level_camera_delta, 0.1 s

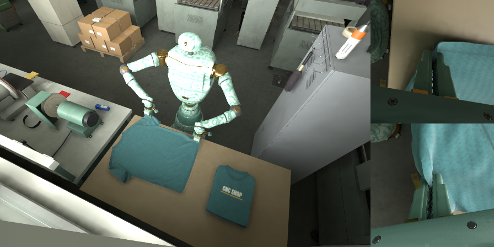R -286 1247 972, 0 100 0, -38 0 -92, 4. L 128 1249 718, 0 100 0, -37 0 -93, 4. Base. Camera 1283, 2 81 58, 100 -2 0

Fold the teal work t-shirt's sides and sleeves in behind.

R506500508500501500499 L504501505499500500498 B500500500
